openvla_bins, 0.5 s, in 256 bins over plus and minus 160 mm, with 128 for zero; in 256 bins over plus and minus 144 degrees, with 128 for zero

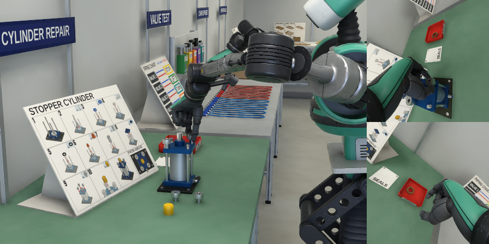R 115 -123 1889, 0 98 21, -98 -5 21, 22, tips 15 22 124, 15 73 126, 7 44 74, -10 40 66, -21 39 59. L 23 39 1566, -1 98 21, 37 20 -91, 9, tips 15 -30 124, 15 -64 126, 6 -44 64, -9 -41 57, -22 -41 52. Base. Camera 525, 0 -98 -22

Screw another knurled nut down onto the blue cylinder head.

128 128 128 128 128 128 58 128 128 128 128 128 128 128 128 128 128 128 128 128 128 128 129 128 129 128 173 138 0 128 129 128 128 128 128 128 127 128 127 126 127 128 128 128 128 128 128
